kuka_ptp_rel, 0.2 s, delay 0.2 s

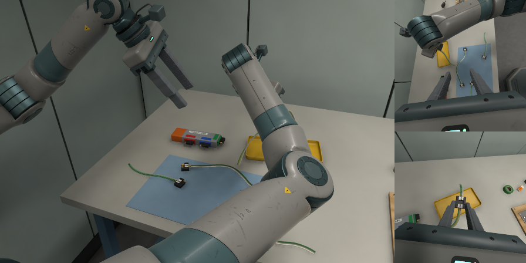R joints 79 31 -57 74 37 -94 54, 863 -351 166, 54 -31 -79, -45 -89 5, 32. L joints 88 1 -50 84 -108 99 -13, 650 -154 310, 27 -46 -85, -96 -9 -26, 60. Torso joints 618. Camera -8 -432 639, 80 30 -52, 33 -94 -5

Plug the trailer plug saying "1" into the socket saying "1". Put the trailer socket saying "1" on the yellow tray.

R: PTP_REL {A1 -0.04, A2 -3.59, A3 -0.24, A4 -8.48, A5 -2.91, A6 1.68, A7 4.27}
R: GRIP(0.2)
